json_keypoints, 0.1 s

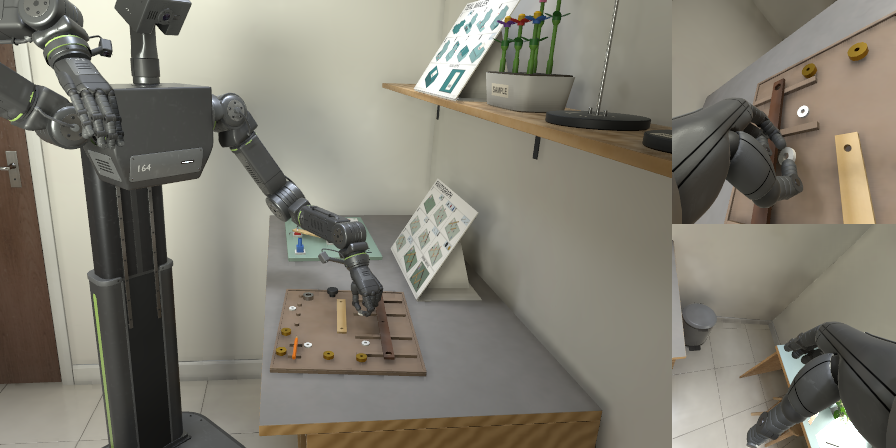R 454 -307 529, 0 0 -100, 100 0 0, 81, tips 13 -10 103, 18 89 104, 3 90 105, -11 90 102, -24 88 86. L 533 265 48, 0 0 -100, -95 31 0, 7, tips 14 -25 90, 15 -52 92, 5 -37 57, -8 -35 51, -18 -33 46. Base. Camera 1264 -676 657, -63 72 -30, 74 67 3
{"right": {"points": [454.2, -306.6, 649.1, 403.6, -306.5, 529.2, 504.2, -306.5, 529.0], "thumb": [12.5, -10.4, 103.3], "index": [17.7, 89.0, 104.3], "middle": [3.3, 89.6, 105.3], "ring": [-10.5, 89.9, 102.2], "little": [-23.7, 87.8, 85.8]}, "left": {"points": [533.8, 265.3, 168.2, 520.7, 269.1, 48.2, 546.2, 260.9, 48.1], "thumb": [14.3, -25.0, 90.2], "index": [14.8, -51.9, 91.7], "middle": [5.4, -37.1, 57.2], "ring": [-8.2, -34.7, 50.8], "little": [-17.9, -33.3, 46.4]}, "base": [0.0, 0.0, 0.000]}

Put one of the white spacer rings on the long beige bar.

{"right": {"points": [453.8, -306.4, 649.3, 403.1, -306.4, 529.4, 503.7, -306.5, 529.1]}, "left": {"points": [498.9, 296.2, 191.5, 487.9, 297.9, 71.5, 510.9, 293.4, 71.6], "thumb": [14.8, -26.8, 89.4], "index": [14.8, -49.2, 90.6], "middle": [5.4, -37.2, 57.2], "ring": [-8.2, -34.4, 51.0], "little": [-17.7, -33.3, 46.3]}, "base": [-0.2, -0.1, 0.000]}
